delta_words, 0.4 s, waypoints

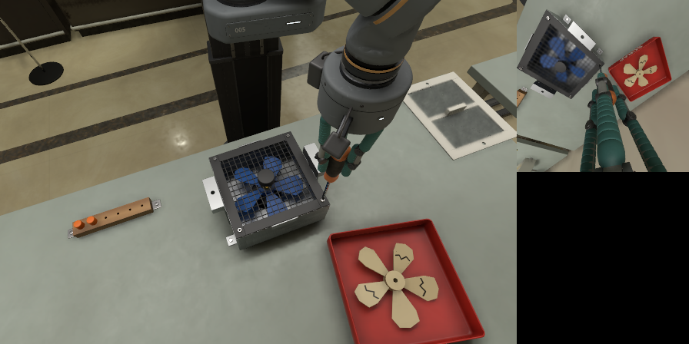R 116 433 269, 0 100 0, 96 0 28, 31. Base. Camera 687, -4 86 50, 100 4 0

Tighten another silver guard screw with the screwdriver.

R right 1 ccw 54 close 9
